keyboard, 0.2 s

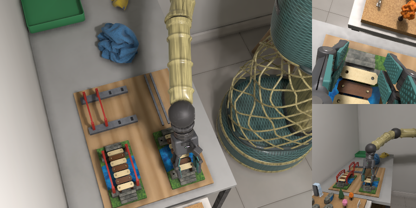R 130 1398 521, 13 89 -44, -96 0 -29, 57. Camera 2299, 1 88 48, 100 -2 0

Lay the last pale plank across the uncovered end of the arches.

> d1 f5 s2 x10
